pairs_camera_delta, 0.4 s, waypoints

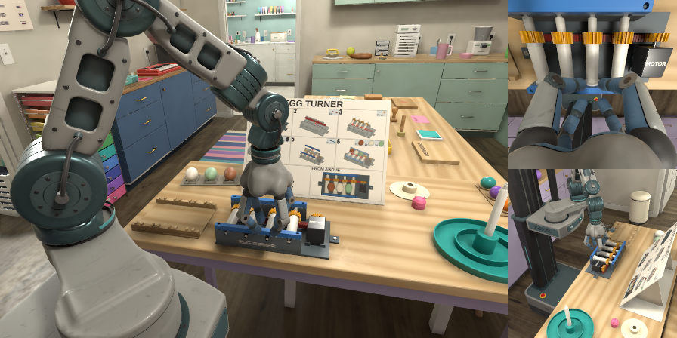R 31 121 687, 4 89 45, 52 36 -78, 35, tips 0 -27 157, 28 0 158, 0 27 158, -27 0 157. Base. Camera 493, -4 -89 -44

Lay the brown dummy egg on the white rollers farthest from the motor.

position x=-23 y=-58 z=+27 rotation rx=+7.8 ry=+4.1 rz=-10.6 grip=-1 thumb thumb_x=+0 thumb_y=+0 thumb_z=+0 index index_x=+0 index_y=+0 index_z=-1 middle middle_x=+0 middle_y=+0 middle_z=-1 ring ring_x=+0 ring_y=+0 ring_z=-1 | base forward=+0 left=+0 turn_left=+0.0
